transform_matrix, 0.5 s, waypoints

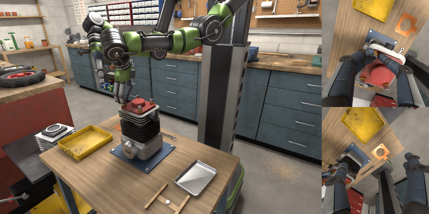R 535 -335 310, 0 0 -100, -59 -81 0, 126, tips 0 -75 146, 12 74 147, -12 74 147. L 584 -143 256, 5 -15 -99, -95 -31 0, 10, tips 0 15 146, 12 -12 147, -12 -13 147. Base. Camera 1027 395 549, -70 -56 -44, -61 79 -4
right matrix: 0.808 -0.589 0.001 0.535 -0.589 -0.808 -0.001 -0.335 0.001 0.000 -1.000 0.310; gripper: 0.126; thumb: 0.000 -0.075 0.146; index: 0.012 0.074 0.147; middle: -0.012 0.074 0.147
left matrix: 0.303 -0.951 0.051 0.584 -0.940 -0.308 -0.147 -0.143 0.155 -0.004 -0.988 0.256; gripper: 0.010; thumb: 0.000 0.015 0.146; index: 0.012 -0.012 0.147; middle: -0.012 -0.013 0.147
base: 0.000 0.000 0.000

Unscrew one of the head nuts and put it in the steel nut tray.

right matrix: 0.808 -0.589 0.002 0.535 -0.589 -0.808 -0.001 -0.335 0.003 0.000 -1.000 0.310
left matrix: 0.711 -0.698 0.088 0.583 -0.693 -0.716 -0.083 -0.145 0.121 -0.001 -0.993 0.256; gripper: 0.000; thumb: 0.000 0.006 0.143; index: 0.012 -0.003 0.145; middle: -0.012 -0.005 0.145
